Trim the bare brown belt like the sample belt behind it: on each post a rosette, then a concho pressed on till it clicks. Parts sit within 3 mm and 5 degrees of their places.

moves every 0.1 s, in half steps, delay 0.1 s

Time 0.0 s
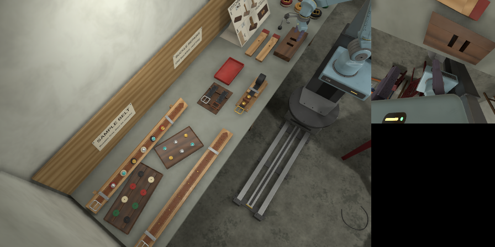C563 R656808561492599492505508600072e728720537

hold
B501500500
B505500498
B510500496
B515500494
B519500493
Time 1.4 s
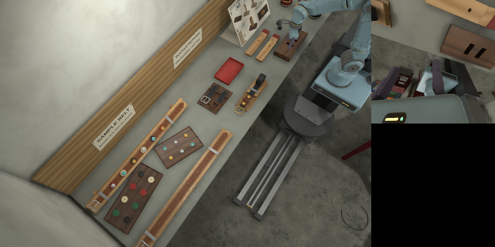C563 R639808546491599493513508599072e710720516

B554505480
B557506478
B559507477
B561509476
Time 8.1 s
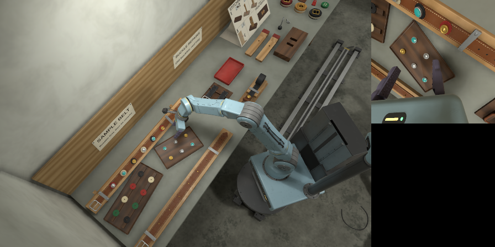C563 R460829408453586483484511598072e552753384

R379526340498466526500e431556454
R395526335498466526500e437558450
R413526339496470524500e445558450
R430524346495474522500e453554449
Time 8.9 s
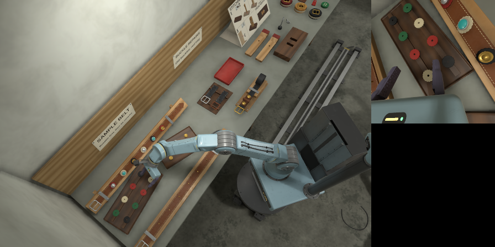C563 R420841341440567455442503581072e527777362

R485512431497490508500
R491508453498494506500
R496504476
R499500492
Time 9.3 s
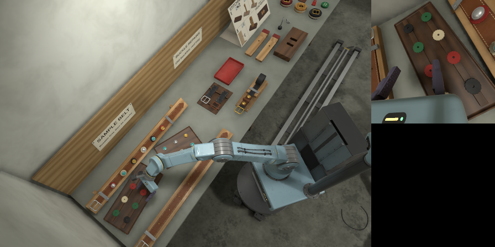C563 R417844325440562449436500576072e524783356

R500500500
hold
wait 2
R500500500
hold
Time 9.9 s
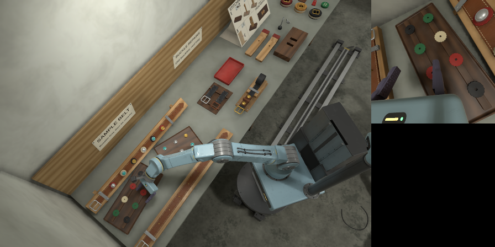C563 R416844324440561449435500576072e524783356

R500500502
hold
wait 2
R502512504498500500473
R503528508
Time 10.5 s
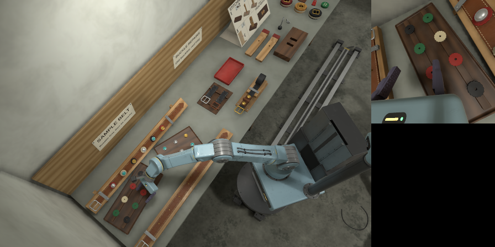C563 R416844324440561449435500576072e524783356

R505544514
R507550514
R503538510
R500522502
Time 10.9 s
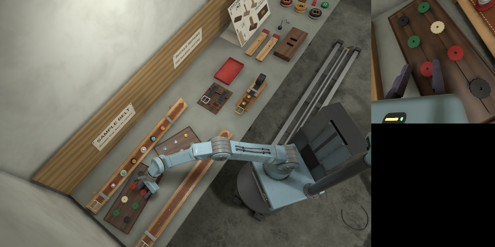C563 R418852327440561449436500576045e522786360

R500510500
hold
hold
R500500500502500500487
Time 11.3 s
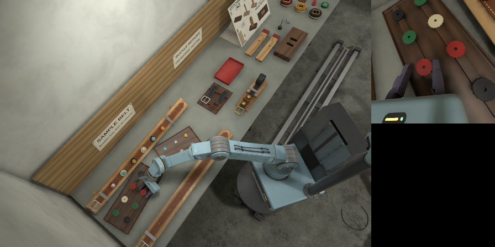C563 R418855327440561449435501576045e522787360

hold
hold
hold
R500500500500500500496
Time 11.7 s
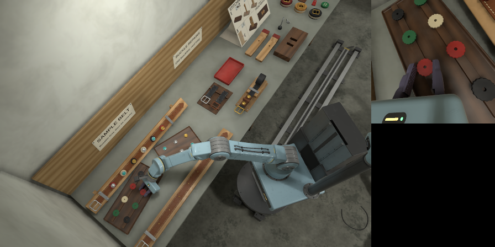C563 R418855327440561449435500576034e522787360

hold
hold
R500488500500498500500
R504472498500496500500
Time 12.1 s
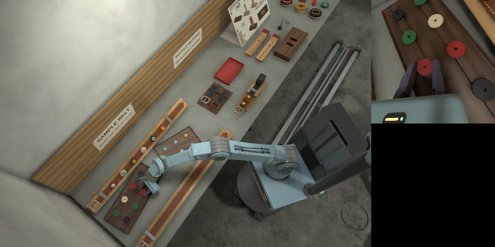C563 R418855327440561449435500576034e522787360

R513458485500494500500
R526452466498490500500
R540462443500486500500
R553480426500484500500
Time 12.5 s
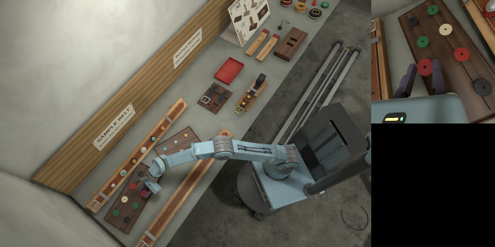C563 R421846322443561445431500572034e525782359

R559492418500482500500
R559498420500482500500
R559502420500484500500
R557508422500486500500
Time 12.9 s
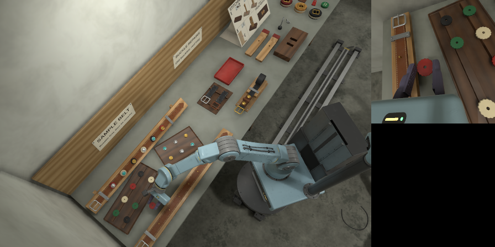C563 R434844305450561438422500563034e529774355

R546512437500488500500
R535518454500492498500
R520518473
R511516485500498500500
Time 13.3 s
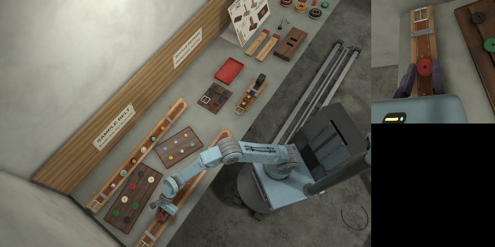C563 R444847292455561435418500557034e531772352

R504512494
hold
hold
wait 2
R493500490
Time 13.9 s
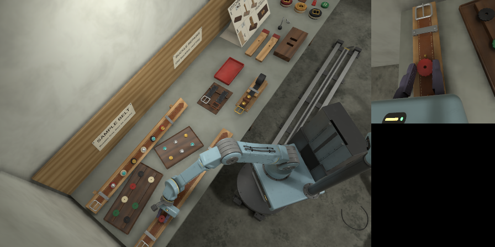C563 R445849291456561434417500556034e531773351

R487500481
R484502475
R484504477
R489506485
